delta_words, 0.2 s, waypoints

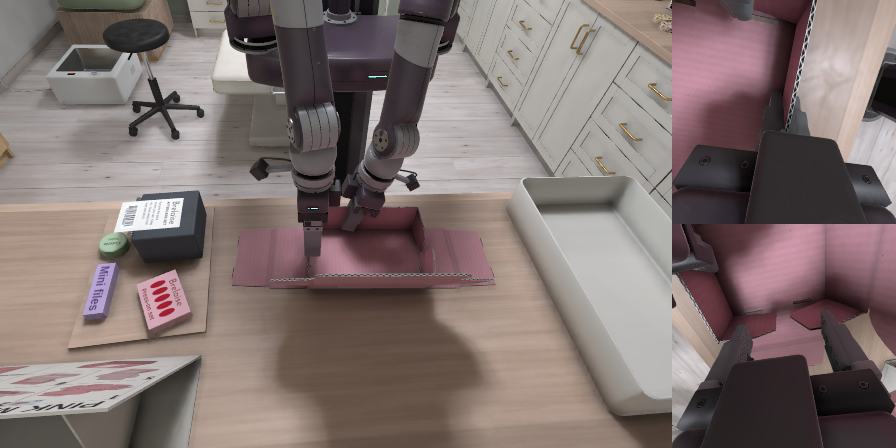R -19 539 446, -1 100 -5, 4 -5 -100, 79. L 55 604 529, -30 95 -3, -4 2 100, 7. Base. Camera 1446, 3 76 65, 100 -5 0

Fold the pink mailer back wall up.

R left 1 down 11 away 1 tipaway 2 open 1 L down 5 away 1 tipaway 1 ccw 1 close 7 B500500500
